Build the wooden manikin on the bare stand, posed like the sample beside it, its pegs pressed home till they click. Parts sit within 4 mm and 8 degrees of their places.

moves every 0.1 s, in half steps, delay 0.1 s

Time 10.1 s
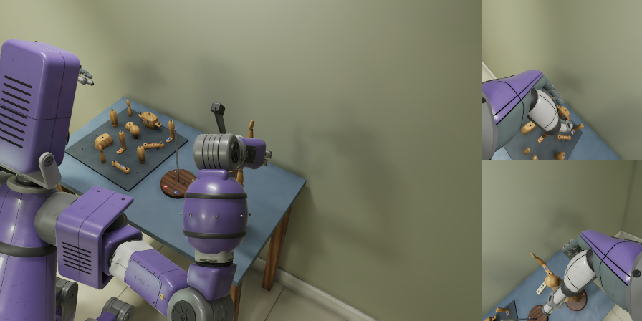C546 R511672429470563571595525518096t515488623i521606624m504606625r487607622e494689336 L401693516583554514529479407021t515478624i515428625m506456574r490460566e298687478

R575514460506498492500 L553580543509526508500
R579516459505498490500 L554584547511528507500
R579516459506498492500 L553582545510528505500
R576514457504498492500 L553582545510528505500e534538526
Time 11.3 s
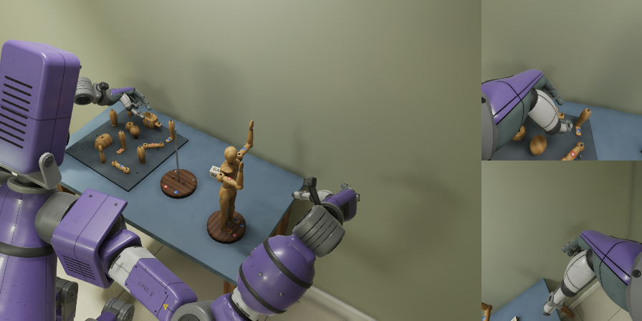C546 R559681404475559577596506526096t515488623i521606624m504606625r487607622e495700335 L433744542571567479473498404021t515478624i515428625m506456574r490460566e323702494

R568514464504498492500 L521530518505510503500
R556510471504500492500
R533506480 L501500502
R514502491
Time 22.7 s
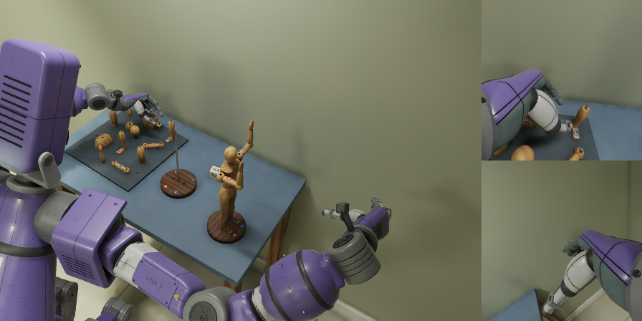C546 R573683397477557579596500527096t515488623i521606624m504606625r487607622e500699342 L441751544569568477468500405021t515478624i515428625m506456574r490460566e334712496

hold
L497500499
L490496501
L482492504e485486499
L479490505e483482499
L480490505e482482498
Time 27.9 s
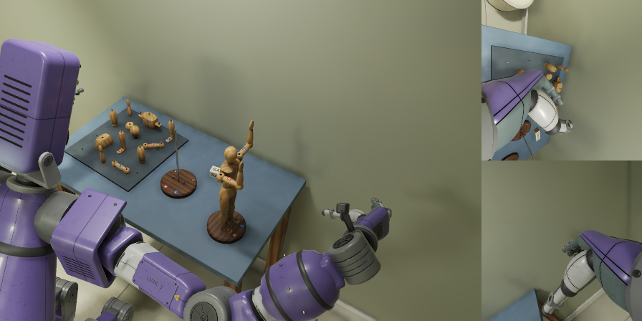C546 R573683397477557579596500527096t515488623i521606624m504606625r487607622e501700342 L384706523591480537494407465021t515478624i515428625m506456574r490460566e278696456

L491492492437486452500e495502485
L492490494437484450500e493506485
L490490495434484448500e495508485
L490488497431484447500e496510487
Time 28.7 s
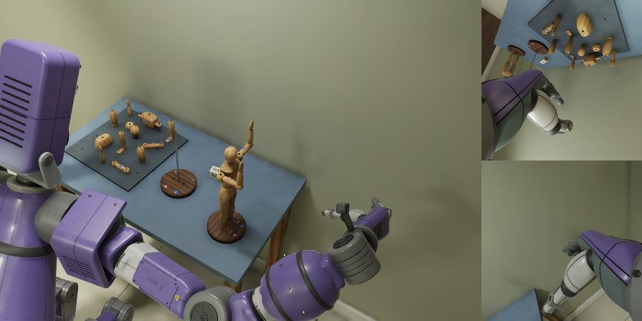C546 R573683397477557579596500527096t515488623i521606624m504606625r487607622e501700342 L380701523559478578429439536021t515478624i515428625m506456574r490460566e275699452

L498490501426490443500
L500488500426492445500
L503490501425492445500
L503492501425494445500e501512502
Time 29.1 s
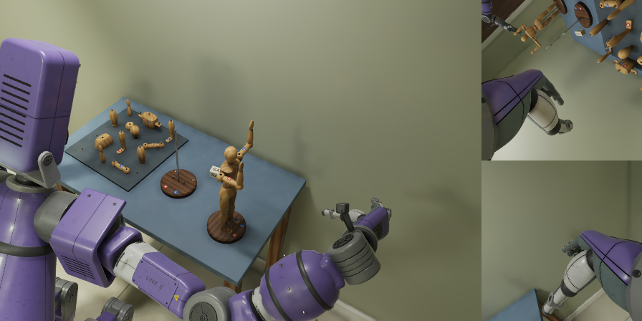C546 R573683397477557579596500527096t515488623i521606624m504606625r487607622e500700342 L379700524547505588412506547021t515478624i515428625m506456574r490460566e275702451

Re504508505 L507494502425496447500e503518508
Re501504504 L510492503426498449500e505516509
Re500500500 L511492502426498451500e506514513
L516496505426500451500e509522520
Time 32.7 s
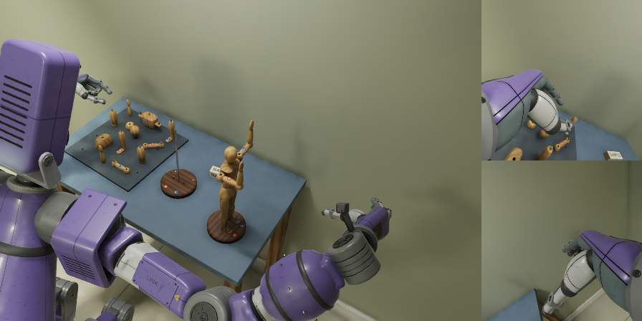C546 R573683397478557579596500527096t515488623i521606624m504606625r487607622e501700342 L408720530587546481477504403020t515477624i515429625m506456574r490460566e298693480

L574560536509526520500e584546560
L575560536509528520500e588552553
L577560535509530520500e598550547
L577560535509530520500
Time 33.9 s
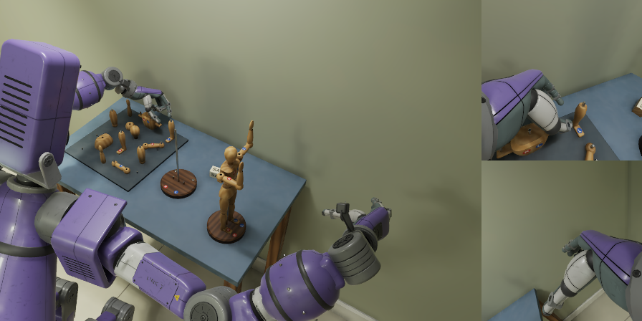C546 R573683397477557579596500527096t515488623i521606624m504606625r487607622e501700342 L446752548546576454430500429020t515477624i515429625m506456574r490460566e360713496

hold
hold
hold
L508506491
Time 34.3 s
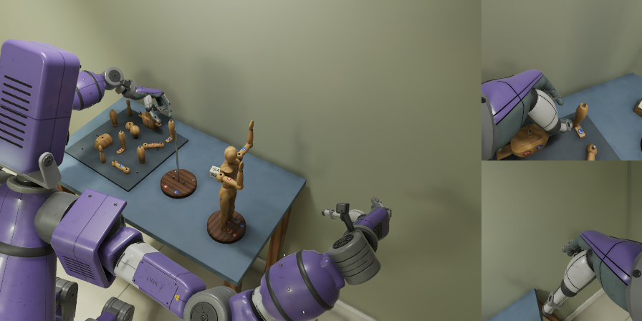C546 R573683397477557579596500527096t515488623i521606624m504606625r487607622e501700342 L446752548546576455430500428020t515477624i515429625m506456574r490460566e360713496

L517514482
L524520477
L526518476t500497500i500503500
L525518475501500502500t500495500i500505500
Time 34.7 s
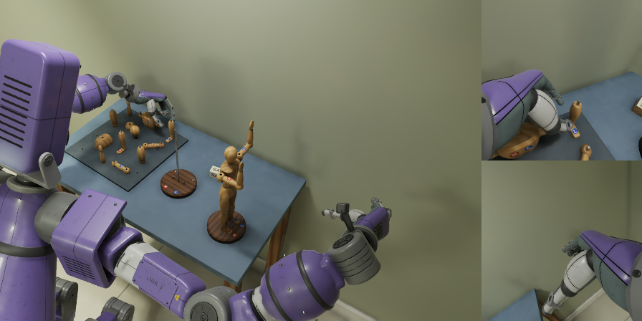C546 R573683397477557579596500527096t515488623i521606624m504606625r487607622e501700342 L451756544546576455430500428019t515477624i515429625m506456574r490460566e359715496

L520516478i500505500
L511508488t500496500i500505500
Lt499496500i500505500
Lt499496500i500505500
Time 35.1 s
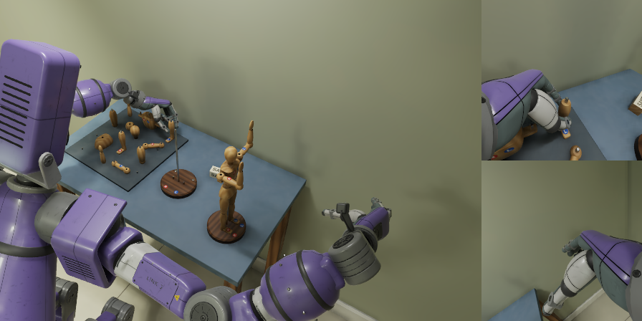C546 R573683397477557579596500527096t515488623i521606624m504606625r487607622e501700342 L453758541546577455430500428010t515471624i515435626m506456574r490460566e359716495

L500500500t500496500i501506500
Lt500499500i500502500
Lt501494498i501507498m500500499r500500499
Lt501488496i501511496m500500497r500500497
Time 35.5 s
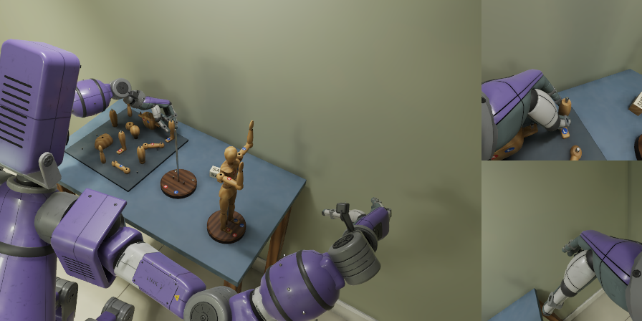C546 R573683397477557579596500527096t515488623i521606624m504606625r487607622e501700342 L453758541546577455430500428008t515470625i515438626m506456574r490460566e359716495

Lt502485495i502514495
L500496500m500500497r500500497
L500480500i502514495m500500497r500500497e497482503
L503462497m500500497r500500497e493470504
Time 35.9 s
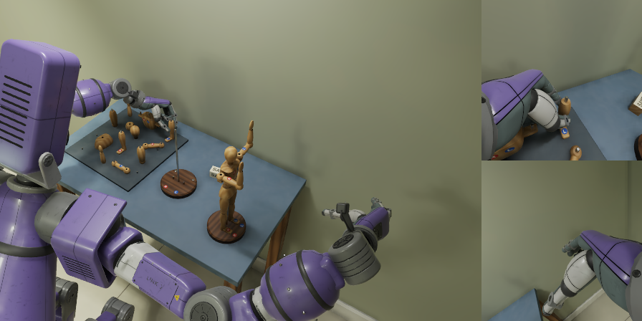C546 R573683397477557579596500527096t515488623i521606624m504606625r487607622e501700342 L453756541546577455430500428006t515468624i515439625m506456570r490460562e359714496

L511450482500498500500m500500497r500500497
L517446463
L524436446500496500500m500500497r500499497
L530428433500496500500
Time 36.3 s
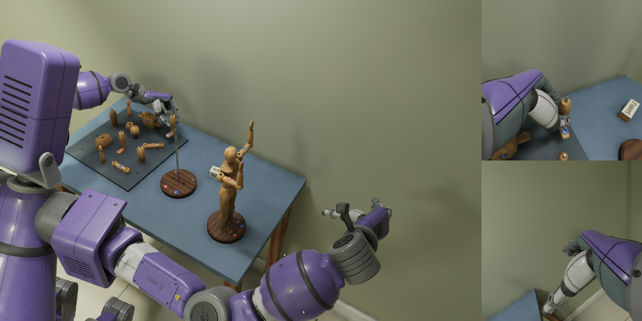C546 R573683397477557579596500527096t515488623i521606624m504606625r487607622e501700342 L457745534546577456432500427006t515469624i515439625m506456567r490459559e355706497

L531426430500496500500e489426498
L533424428500496500500t501486496m500500497r500499498
L531424430498496501500
L531428430498496501500
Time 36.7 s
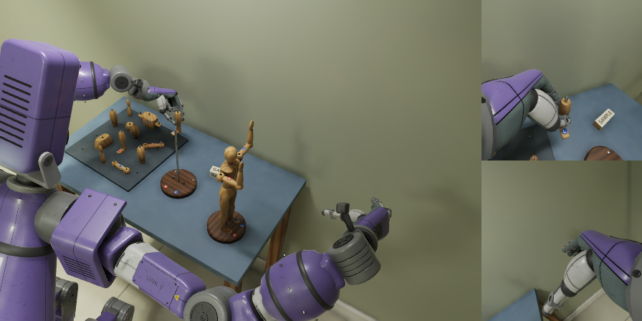C546 R573683397477557579596500527096t515488623i521606624m504606625r487607622e501700342 L463731521548577458434500425006t515469624i515439625m506456564r490458557e354694496

L534422427499496498500
L533424428500494500500e517426475
L533424430e521422468
L531428430500496500500e522440471
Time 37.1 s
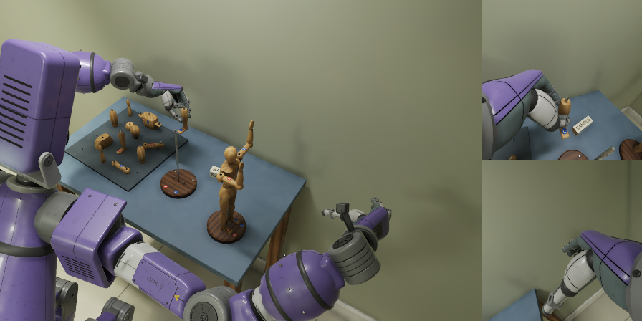C546 R573683397478557579596500527096t515488623i521606624m504606625r487607622e501700342 L471713504549577460437500423006t515469624i515439625m506456563r490458556e358675491

L524434433500496500500e513464481
L510450435498496501500e506484492
L490476438e486500503
L473500444e472514512
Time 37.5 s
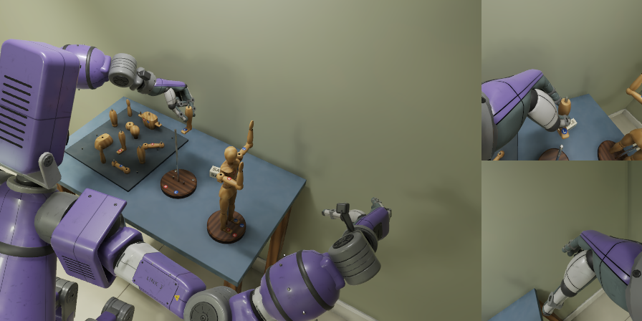C546 R573683397477557579596500527096t515488623i521606624m504606625r487607622e501700342 L474703490550577460439499421006t515469624i515439625m506456563r490458556e359670489

L472530461e474528517
L482554479
L492576490
L499582496
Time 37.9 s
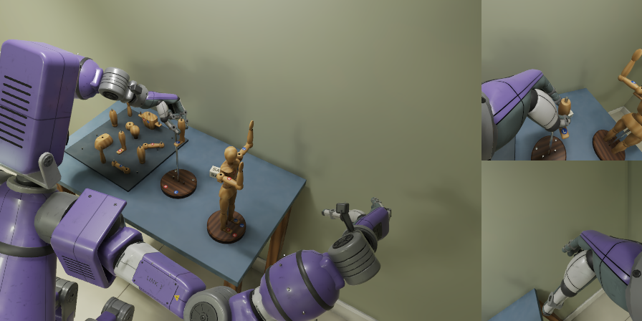C546 R573683397477557579596500527096t515488623i521606624m504606625r487607622e501700342 L470710485550577460439500421006t515469624i515439625m506456563r490458556e355674491

L500586500
L500584500e504536511
L500586500
L500584500
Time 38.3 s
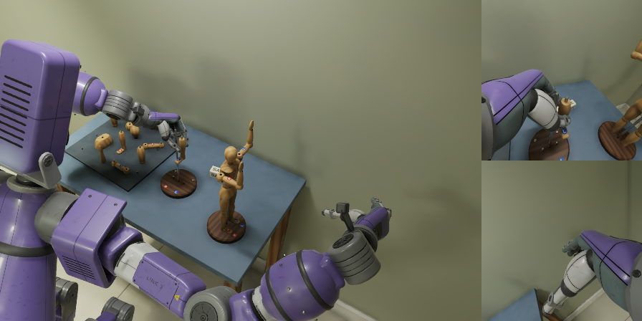C546 R573683397477557579596500527096t515488623i521606624m504606625r487607622e501700342 L470728484550577460439499421006t515469624i515439625m506456563r490458556e356682494

L500582500
L500580500e507554508
L500572500502498499500e508550506
L500554500e503538503
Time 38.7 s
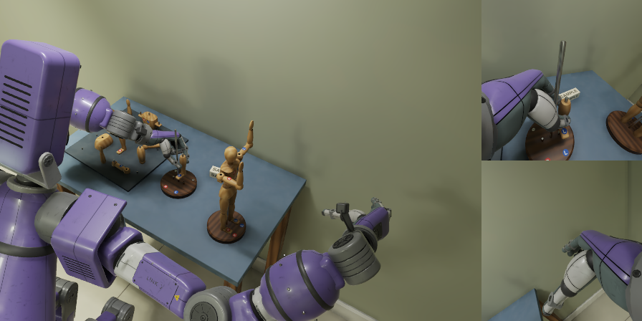C546 R573683397477557579596500527096t515488623i521606624m504606625r487607622e501700342 L470747484550577461439500421006t515469624i515439625m506456563r490458556e357696496

L500532500e501524502
hold
hold
Lt502486496m500499499r500499500
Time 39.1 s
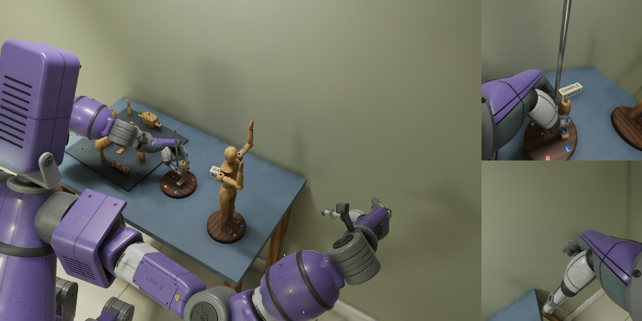C546 R573683397477557579596500527096t515488623i521606624m504606625r487607622e501700342 L470751484551577461439500421006t515469624i515439625m506456563r490458556e358699497

hold
hold
L498502501498496501500
L497504499496492499500
L499508498496492499500
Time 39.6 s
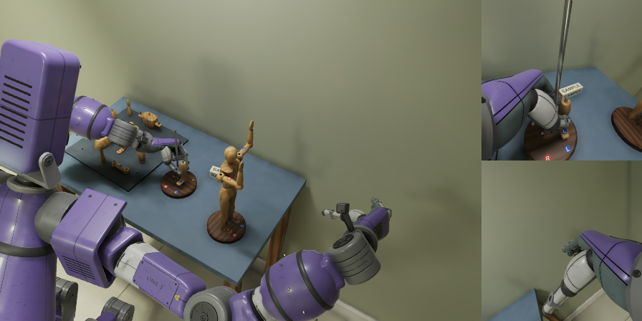C546 R573683397477557579596500527096t515488623i521606624m504606625r487607622e501700342 L470751484551577461441499420007t515469624i515439625m506455562r490457556e358699497

L500510500498496501500
L500512500
L500512500
L500512500
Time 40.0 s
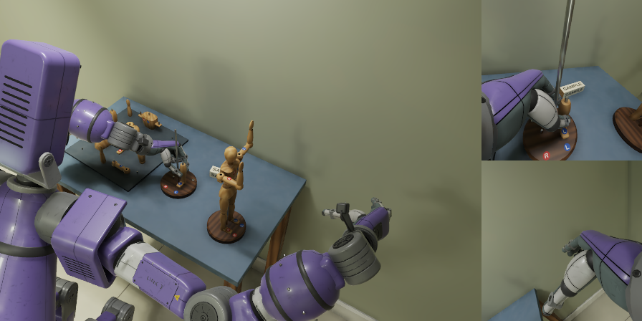C546 R573683397477557579596500527096t515488623i521606624m504606625r487607622e501700342 L470753484552576462443498418007t515469624i515439625m506455562r490457556e358702497

L500512500
L500508500
hold
hold
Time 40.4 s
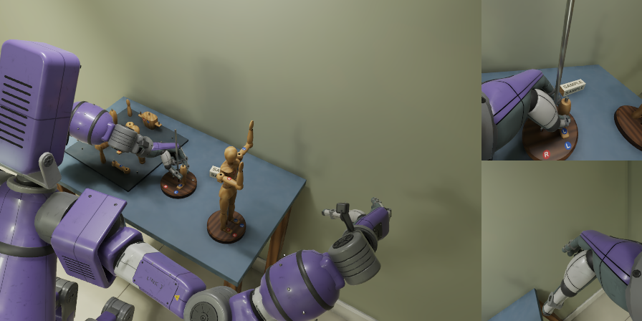C546 R573683397477557579596500527096t515488623i521606624m504606625r487607622e501700342 L470755484552576462443498418007t515469624i515439625m506455562r490457556e358704497

Lt501493498i501507498
Lt499500500i500501500
L500502500t500501500i500499500
Lt500501500i500498500
Lt500502500i500498500
Lt500502500i500497500
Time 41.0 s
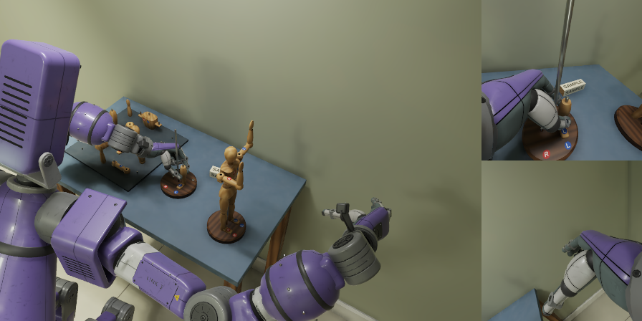C546 R573683397477557579596500527096t515488623i521606624m504606625r487607622e501700342 L470756484552576462443498418011t515471624i515437625m506455562r490457556e358704497

Lt500507500i499493500m500501504r500502504
Lt500505500r500501505
Li500495500m500501507r500501505
Lm500500504r500501505
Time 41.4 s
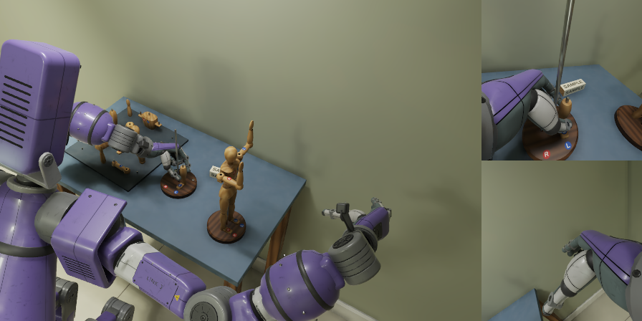C546 R573683397477557579596500527096t515488623i521606624m504606625r487607622e501700342 L470756484552576462443498418019t515477624i515430626m506456567r490458561e358704497

Lr500501505
Lm500500502r500501504
Lm500500502
Lm500500502
L500486500499504498500m500500502
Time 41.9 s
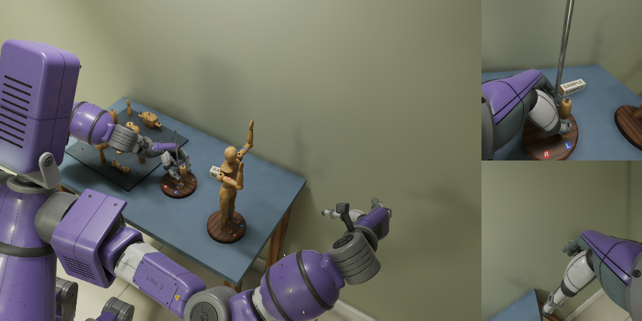C546 R573683397477557579596500527096t515488623i521606624m504606625r487607622e501700342 L470756484552576462443498418020t515477624i515429626m506456571r490460566e358704497

L497460499497510499500m500500502
L495430497497516497500m500500502e489434498
L491406499496520495500m500500502e480406492
L490412497494524496500e482416489
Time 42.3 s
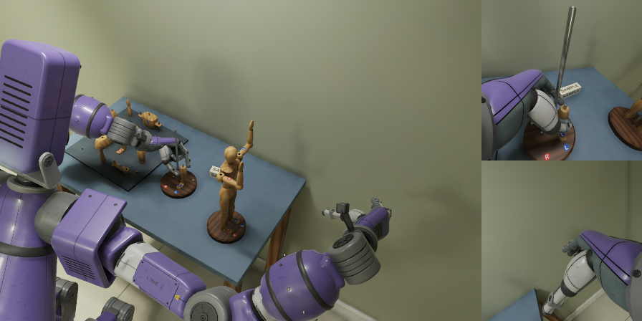C546 R573683397477557579596500527096t515488623i521606624m504606625r487607622e501700342 L469747484551575457437498422020t515477624i515429626m506456573r490460566e356697497

Re499496498 L491430499494526496500e483452493
L491470499494530494500e480512505
L489508498493534492500e482572515
L488534496493534492500
